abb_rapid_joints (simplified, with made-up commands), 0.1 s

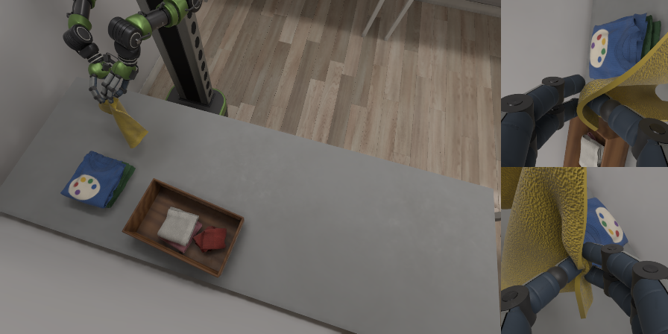R joints -22 -17 105 28 -57 22, 485 -21 1009, 86 28 -43, 51 -53 68, 0, tips 0 -10 146, 12 5 147, -12 6 148. L joints -9 -12 121 12 -89 -4, 520 96 1112, 81 -34 -47, -50 -1 -86, 0, tips 0 9 146, 12 -8 148, -12 -7 147. Torso joints 832. Base. Camera 887 732 1835, -33 -9 -94, -28 96 1
T_ROB_R: MoveAbsJ [-22.0,-17.0,104.6,27.8,-56.7,21.7], v10, fine, tool0;
T_ROB_R: g_MoveTo 0.0;
T_ROB_R: Set_thumb [0.0,-9.8,146.2];
T_ROB_R: Set_index [11.5,5.2,147.3];
T_ROB_R: Set_middle [-11.5,6.0,147.6];
T_ROB_L: MoveAbsJ [-9.4,-11.6,121.3,12.2,-89.3,-3.9], v10, fine, tool0;
T_ROB_L: g_MoveTo 0.0;
T_ROB_L: Set_thumb [0.0,8.9,146.2];
T_ROB_L: Set_index [11.5,-8.1,147.9];
T_ROB_L: Set_middle [-11.5,-7.0,147.5];
Set_torso [831.9];
Set_base [0.0,0.0,0.0];

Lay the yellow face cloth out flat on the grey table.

T_ROB_R: MoveAbsJ [-24.5,-16.2,102.0,30.3,-51.9,25.8], v150, fine, tool0;
T_ROB_R: Set_thumb [0.0,9.4,137.1];
T_ROB_R: Set_index [11.5,-8.2,140.9];
T_ROB_R: Set_middle [-11.5,-10.0,140.2];
T_ROB_L: MoveAbsJ [-9.3,-10.8,121.3,12.0,-89.9,-3.6], v40, fine, tool0;
T_ROB_L: Set_thumb [0.0,-10.2,136.8];
T_ROB_L: Set_index [11.5,8.5,140.0];
T_ROB_L: Set_middle [-11.5,7.2,141.3];
Set_base [-0.1,0.0,0.0];
